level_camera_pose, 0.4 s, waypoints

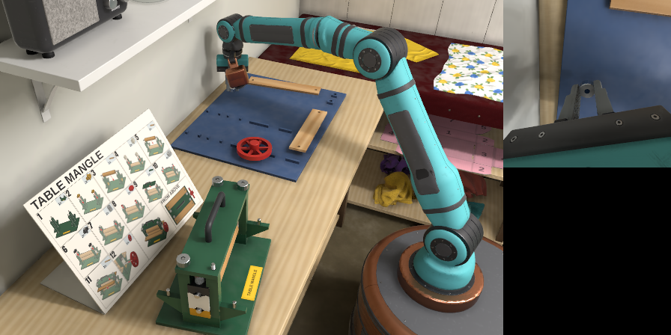R -59 882 1626, 0 100 0, 100 0 3, 23. Base. Camera 934, 1 61 79, 100 -1 0
R485720656500600500600500503023 B500500500

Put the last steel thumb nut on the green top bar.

R485705617500600499596500527014
